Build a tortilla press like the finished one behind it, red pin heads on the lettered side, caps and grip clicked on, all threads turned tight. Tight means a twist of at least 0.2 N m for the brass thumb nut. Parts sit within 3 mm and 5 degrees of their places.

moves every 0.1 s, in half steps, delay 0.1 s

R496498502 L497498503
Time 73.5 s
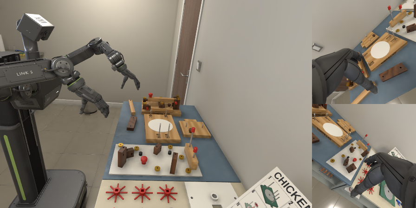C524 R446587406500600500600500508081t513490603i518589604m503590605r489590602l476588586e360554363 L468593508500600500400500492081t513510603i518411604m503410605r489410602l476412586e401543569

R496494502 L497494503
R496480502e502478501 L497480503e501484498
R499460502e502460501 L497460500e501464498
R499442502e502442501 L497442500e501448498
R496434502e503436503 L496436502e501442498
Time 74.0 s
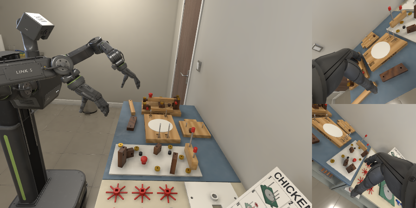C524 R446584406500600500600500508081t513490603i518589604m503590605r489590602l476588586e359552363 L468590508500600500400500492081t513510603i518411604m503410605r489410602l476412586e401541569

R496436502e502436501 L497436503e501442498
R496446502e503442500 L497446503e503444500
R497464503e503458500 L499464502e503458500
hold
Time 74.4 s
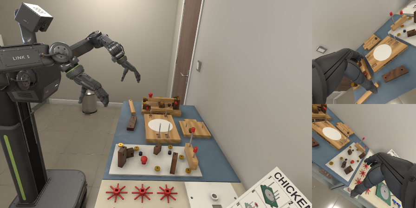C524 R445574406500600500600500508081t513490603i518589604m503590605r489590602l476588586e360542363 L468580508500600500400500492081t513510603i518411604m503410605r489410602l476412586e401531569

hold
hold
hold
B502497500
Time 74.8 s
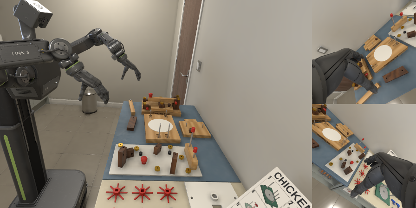C524 R446572406500600500600500508081t513490603i518589604m503590605r489590602l476588586e360539363 L468578508500600500400500492081t513510603i518411604m503410605r489410602l476412586e401528569

B506491500
R498498499 B513481499
L501500496 B520472498
B526463498
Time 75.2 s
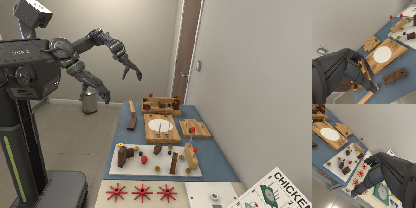C524 R448571402500600500600500508081t513490603i518589604m503590605r489590602l476588586e362539359 L471578504500600500400500492081t513510603i518411604m503410605r489410602l476412586e404528565

B531456498
B535450498
B538446497
B539444497
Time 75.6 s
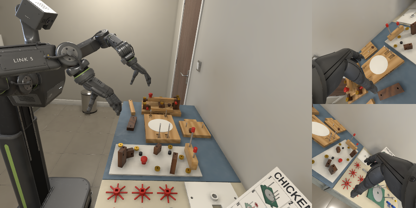C524 R464572382500600500600500507081t513490603i518589604m503590605r489590602l476588586e375539343 L487578484500600500400500493081t513510603i518411604m503410605r489410602l476412586e418528548

B540443497
B539444497
B537447497
B534452498
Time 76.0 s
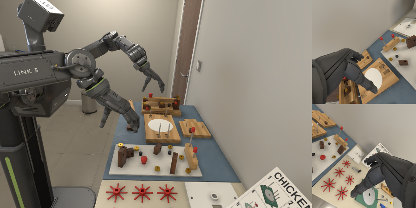C524 R481572359500600500600500507081t513490603i518589604m503590605r489590602l476588586e392539320 L505578460500600500400500494081t513510603i518411604m503410605r489410602l476412586e437528525

B530458498
B525465498
B519473499
B512483500
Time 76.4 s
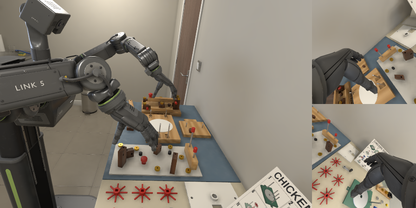C524 R493572342500600500600500506081t513490603i518589604m503590605r489590602l476588586e405539303 L518578443500600500400500494081t513510603i518411604m503410605r489410602l476412586e451528508

B505492500
hold
hold
hold
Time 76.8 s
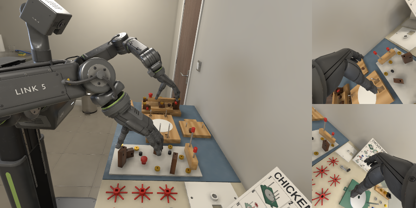C524 R495571340500600500600500506081t513490603i518589604m503590605r489590602l476588586e408539298 L520578441500600500400500494081t513510603i518411604m503410605r489410602l476412586e454528504

hold
hold
hold
hold
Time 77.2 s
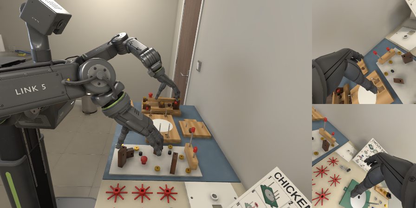C524 R496572339500600500600500506081t513490603i518589604m503590605r489590602l476588586e409539298 L520578440500600500400500494081t513510603i518411604m503410605r489410602l476412586e454528503

hold
hold
hold
hold
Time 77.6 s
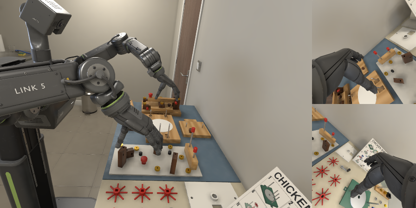C524 R495572339500600500600500506081t513490603i518589604m503590605r489590602l476588586e409539298 L520578441500600500400500494081t513510603i518411604m503410605r489410602l476412586e454528503

hold
Rr500495501l500499500
Ri501500500m501500500r500472498l501485506
Ri502500500m502500500r501448478l504459500
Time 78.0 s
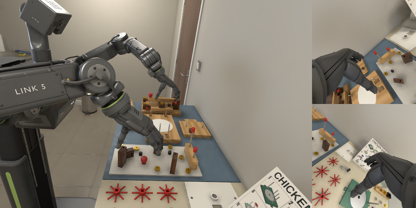C524 R495572339500600500600500506081t513490603i518589604m503590605r489586603l476586586e409539298 L520578441500600500400500494081t513510603i518411604m503410605r489410602l476412586e454528503

Rr502454460l506448478
Rr501476459l504464462
Rr501494478
Rl500500484
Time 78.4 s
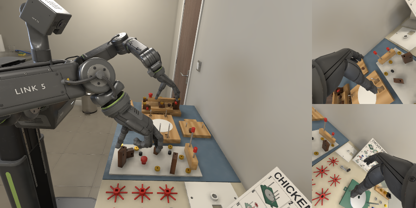C524 R495572339500600500600500506081t513490603i520589604m505590605r491534562l482532561e409539298 L520578441500600500400500494081t513510603i518411604m503410605r489410602l476412586e454528503

Rr500500496l501500495
Rr500500496l501500496 L496502512
L492512532
L487526564
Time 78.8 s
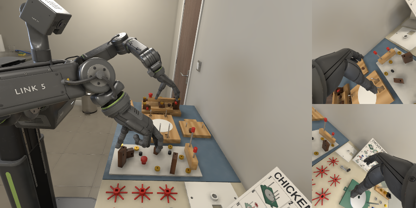C524 R495572339500600500600500506081t513489603i520589604m505590605r492534556l482533551e409539298 L520578441500600500400500494081t513510603i518411604m503410605r489410602l476412586e454528503

L480542600
L473556628e452536600
L469564645e438540607
L468566650
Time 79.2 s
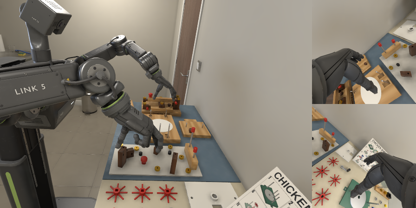C524 R495572339500600500600500506081t513489603i520589604m505590605r492533556l482533550e409539298 L517585457500600500400500494081t513510603i518411604m503410605r489410602l476412586e450532515

L469564645
L472558632
L476550615
L481538590
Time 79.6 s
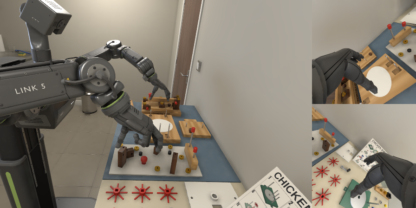C524 R495572339500600500600500506081t513489603i520589604m505590605r492533556l482533550e409539298 L513596480500600500400500494081t513510603i518411604m503410605r489410602l476412586e438541532

L485528563
L490516538e479510516
L495508519
hold
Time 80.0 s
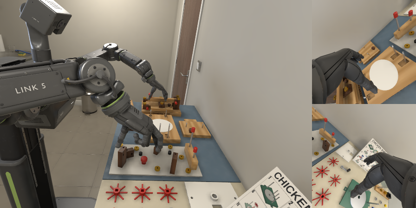C524 R495571340500600500600500506081t513489603i520589604m505590605r492533556l482533550e409539298 L511601491500600500400500494081t513510603i518411604m503410605r489410602l476412586e431546539

hold
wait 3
L497498500
L496496499
hold
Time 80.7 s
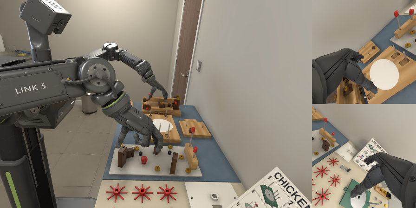C524 R495572339500600500600500506081t513489603i520589604m505590605r492533556l482533550e409539298 L511601491500600500400500494081t513510603i518411604m503410605r489410602l476412586e431546539

hold
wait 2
R496500499
R492506494502498501500
R489516488505492504500e494522492
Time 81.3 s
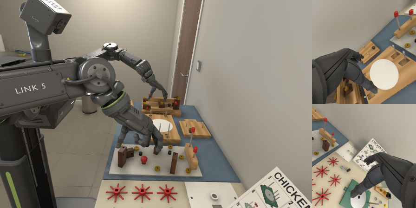C524 R495572339500600500600500506081t513489603i520589604m505590605r492533556l482533550e409539298 L511601491500600500400500494081t513510603i518411604m503410605r489410602l476412586e430546539

R484528482508488509500e492536488
R481540479512480510500e491550485
R479554485515472513500e494566482
R479564501520460511500
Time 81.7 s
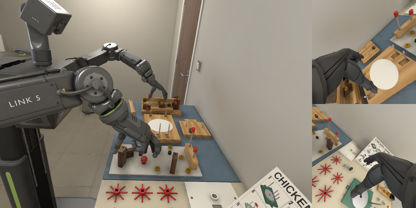C524 R493576337496600504599504512081t513489603i520589604m505590605r492533556l482533550e407545296 L511601491500600500400500494081t513510603i518411604m503410605r489410602l476412586e430546539

R481572523522448511500e514590486
R484576551525434507500e535600492
R488574581527420504500e557606503 Le501498498
R493568610528406497500e578604512
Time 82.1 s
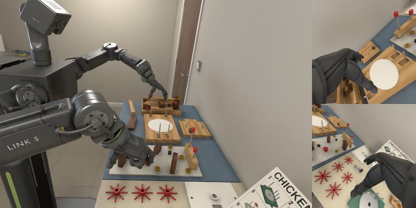C524 R490587340488598514592506538081t513489603i520589604m505590605r492533556l482533550e408559294 L511600491500600500400500494081t513510603i518411604m503410605r489410602l476412586e430546539

R494554637526396490500e605586529
R495540658524386483500e621564542
R489524669521382478500e633536555
R480512670517380473500e636506565
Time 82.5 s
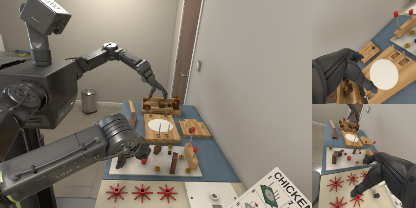C524 R490597360481596520557494582081t513489603i520589604m505590605r492533556l482533550e423574297 L511601491500600500400500494081t513510603i518411604m503410605r489410602l476412586e430546539

R472502658511382470500e634482576
R467498641507386469500e623454580
R465496619501394470500e609434581
R466498596497404472500e590418579 Le501498498
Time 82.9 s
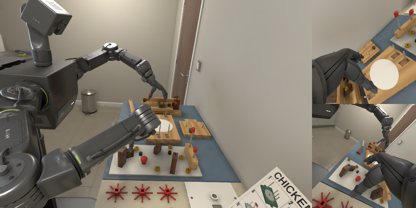C524 R487599386484598515492484598081t513489603i520589604m505590605r492533556l482533550e445573308 L511600491500600500400500494081t513510603i518411604m503410605r489410602l476412586e430546539

R470498571495416475500e572410577
R476500548492430478500e552412569 L497498500
R483498530491442482500e537422559
R489498517490456487500e525434549
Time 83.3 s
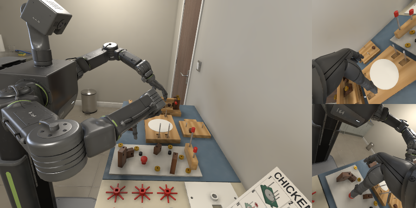C524 R483599400493600506443491581081t513489603i520589604m505590605r492533556l482533550e458559320 L511601491500600500400500494081t513510603i518411604m503410605r489410602l476412586e430545539

R494498508492468491500e517446540
R496500505495480493500e510460529
R497498500
R498498499498496499500
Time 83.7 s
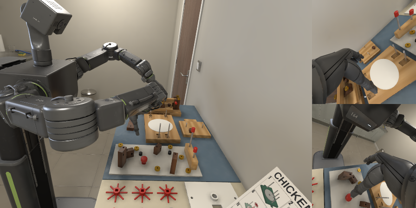C524 R482599402499600501426499567081t513489603i520589604m505590605r492533556l482533550e461549327 L511601492500600500400500494081t513510603i518411604m503410605r489410602l476412586e430545539

R497498497498498499500
hold
hold
hold
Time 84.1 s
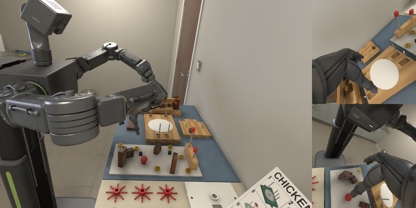C524 R482598402500600500425500566081t513489603i520589604m505590605r492533556l482533550e461548328 L511601492500600500400500494081t513510603i518411604m503410605r489410602l476412586e430545539

hold
hold
hold
R497498497
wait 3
R493510502500494500500t500504501i500493501m500496500 L495502522500506500500
R491522505500488500500t500510501i500487501m500490500 L491504552500514500500
R484540513500478500500t500511501i500486501m500488500 L487510595500524500500
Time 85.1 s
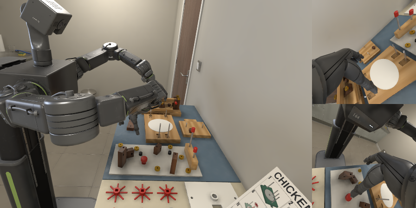C524 R482599402500600500424500565081t513490604i520587605m505589605r492533556l482533550e461548327 L511601492500600500400500495081t513510603i518411604m503410605r489410602l476412586e430546540

R480552518500470500500t500513500i500489500m500488500e523514532 L482512630500532500500
R475566521500462500500t500512500i500490500m500488500e527510543 L480516654500538500500
R474572523500458500500t500510500i500496500m500490500e529510550 L480516664498540499500
R474572520502458501500i500496500m500495500e529514552 L479516668501542498500
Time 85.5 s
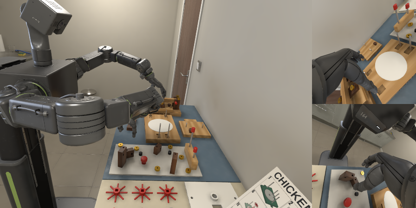C524 R479606405500600500415500553054t513506605i520570606m505573605r492533556l482533550e465550332 L509603510499600500401499511081t513510603i518411604m503410605r489410602l476412586e418553547

R479566516502464501500t500505500i500497500e525510549 L480516667501542498500
R484560510501472498500t501519497i499489499m500491498r500501498l500500499e520512539 L481516663501542498500
R488556505501482498500t500503500i500498500m500497500r500501500l500499500e514514527 L481514653501540498500
R492544501t500496500i501502500m500501500l500500501e510518516 L482512633501536498500
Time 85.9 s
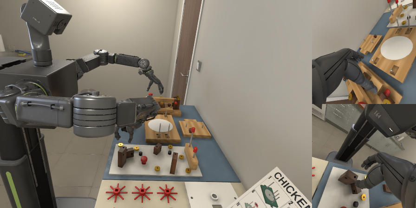C524 R476618408499600500406499534037t513516604i519564605m505566605r492534555l482533550e469552339 L506606538499600499406500533081t513510603i518411604m503410605r489410602l476412586e411559549

R496530499500496500500i501505500m500504501r500500501l500500501 L485508607503528497500
R497516497 L489504576503520497500
L492502551503514500500
L494500526
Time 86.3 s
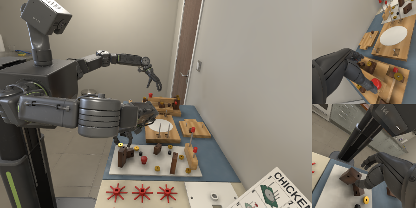C524 R475624408500600500404500530041t513513604i520566605m505567605r492534556l482533550e470554341 L505608558500600499413501549081t513510603i518411604m503410605r489410602l476412586e415560548

hold
hold
L497498497501500498500
hold
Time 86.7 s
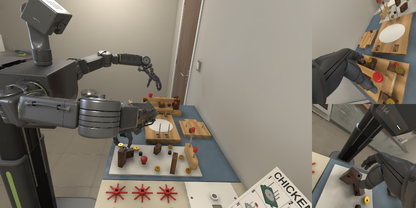C524 R475625408500600500404500530042t513512604i520566605m505567605r492534556l482533550e470554341 L504608562500600500415500552081t513510603i518411604m503410605r489410602l476412586e418560548

hold
L498496499500500500500
hold
hold
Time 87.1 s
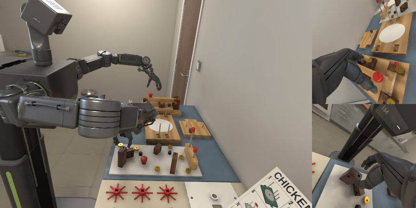C524 R475624408500600500404500530042t513512604i520566605m505567605r492534556l482533550e470554341 L504608562500600500415500552081t513510603i518411604m503410605r489410602l476412586e417560548

hold
R500514497
R501528498501502498500
R503542497
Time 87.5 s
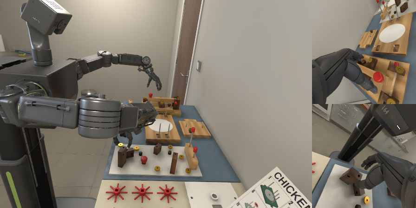C524 R475625408500600500404500530042t513512604i520566605m505567605r492534556l482533550e470555341 L504608562500600500415500552081t513510603i518411604m503410605r489410602l476412586e418560548

R500548497
R500550497
R497550497e507524514
R497542497
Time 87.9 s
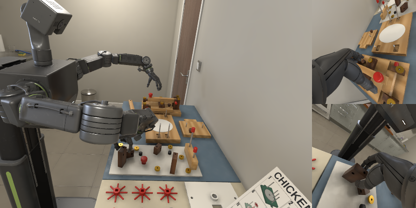C524 R475632408500600500405500530042t513512604i520566605m505567605r492534556l482533550e471559342 L504608562500600500415500552081t513510603i518411604m503410605r489410602l476412586e418560548

R497532497 L497498497
R497518497
hold
hold
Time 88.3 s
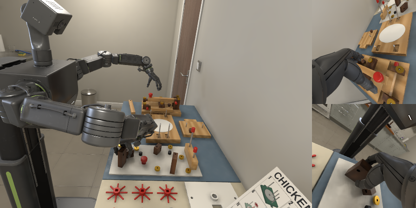C524 R475638408500600500405500530042t513512604i520566605m505567605r492534556l482533550e472562343 L504608562500600500415500552081t513510603i518411604m503410605r489410602l476412586e417560548

hold
Rt500503500i500497500m500497500
Rt500506500i500495500m500495500
Ri500495500m500495500
Rt500504500i500495500m500495500
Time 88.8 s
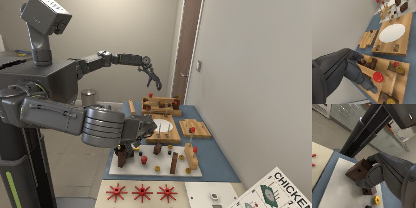C524 R475639408500600500405500530034t513516604i520563605m505563605r492534556l482533550e472562343 L504608562500600500415500552081t513510603i518411604m503410605r489410602l476412586e417560548

Rt500504500i500495500m500495500
Ri500495500m500495500
Rt500503500i500495500m500495500
Rt500504500i500495500m500495500
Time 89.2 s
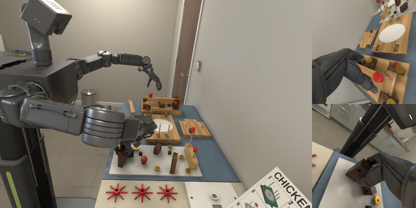C524 R475639408500600500405500530024t513520604i520557605m505557605r492534556l482533550e472562343 L504608562500600500415500552081t513510603i518411604m503410605r489410602l476412586e417560548

Ri500495500m500495500
Rt500499500i500495500m500495500
Rt500503499i499498499m500498499
Rt501511498i499497499m500497498r500500498l500500498
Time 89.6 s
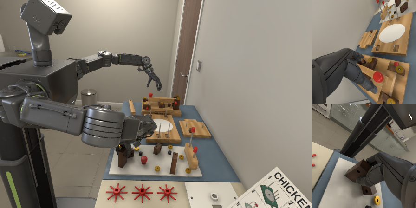C524 R475639408500600500405500530020t513520605i520552606m505553606r492534556l482533550e472562343 L504608562500600500415500552081t513510603i518411604m503410605r489410602l476412586e417560548

Rt501517495i499496498m500496497l501500498
Ri499494498m500494497r500500497l501500498
Rt501515495i499492497m500492497l501500498
Rt501514496r500500498
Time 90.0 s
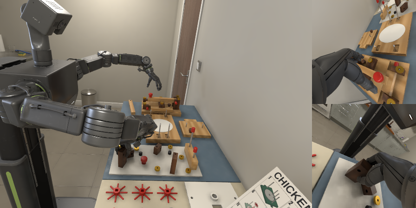C524 R475639408500600500405500530017t513524604i520554605m506554605r492534553l483533548e472562343 L504608562500600500415500552081t513510603i518411604m503410605r489410602l476412586e417560548

Rm499492497r500500498l500500498
Ri499492498r500500498l500500498
hold
Rt501515496r500500498l500500498
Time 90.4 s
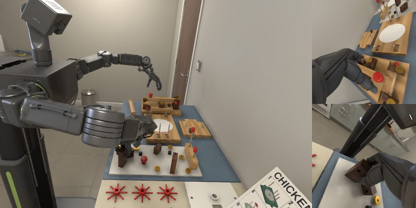C524 R475639408500600500405500530017t513523604i520553605m505553605r492534551l482533546e472562343 L504608562500600500415500552081t513510603i518411604m503410605r489410602l476412586e417560548

hold
R498486499
R498464499r500501498l500501499
R498438499
R498422499e492456491
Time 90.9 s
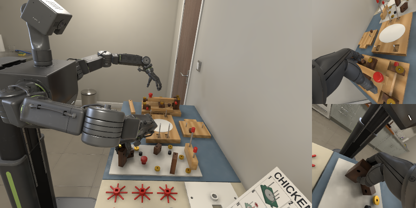C524 R475637408500600500405500530017t513523604i520553605m505553605r492534549l482533544e472561343 L504608562500600500415500552081t513510603i518411604m503410605r489410602l476412586e417560548

R497422497
R497438497
R500460497
R500478497r499501499l500501499
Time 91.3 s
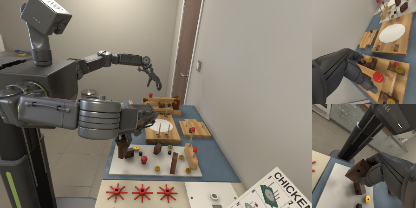C524 R475625408501600500405500530017t513523604i520553605m505553605r492535548l482534543e470555341 L504608562500600500415500552081t513510603i518411604m503410605r489410602l476412586e417560548

hold
hold
hold
hold
B500506500
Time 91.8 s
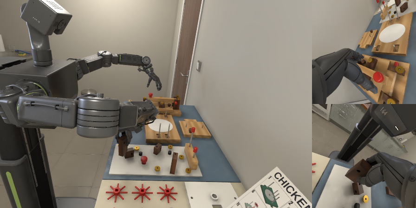C524 R475622408500600500405500530017t513523604i520553605m505553605r491536547l482535543e470554341 L504608562500600500415500552081t513510603i518411604m503410605r489410602l476412586e417560548

B500516500
L497500500 B500528500
B500538500
B500547500
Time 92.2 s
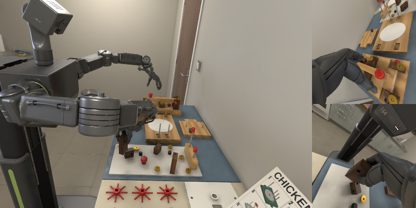C524 R475623413500600501405500530017t513523604i520553605m505553605r491536547l482535543e470554346 L504607566500600500415500552081t513510603i518411604m503410605r489410602l476412586e417560554

B500553500
B500557500
B500559500
B500558501
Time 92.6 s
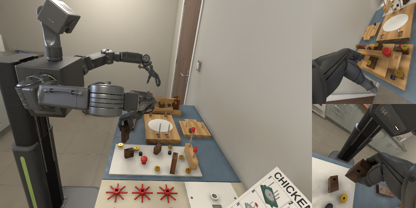C524 R474622435500600500405500530017t513523604i520553605m505553605r491536547l482535543e468554368 L503608589500600500415500552081t513510603i518411604m503410605r489410602l476412586e416560575

B500555501
B500549500
B500541500
R498500493 B500532500
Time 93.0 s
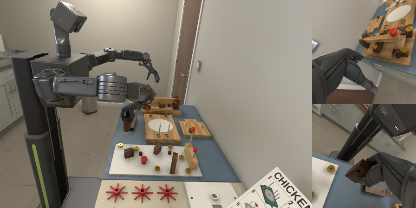C524 R472622459500600500405500530017t513523604i520553605m505553605r491536547l482535543e467554390 L501609613500600499415500552081t513510603i518411604m503410605r489410602l476412586e414560598

B500521500
B500509500
hold
hold
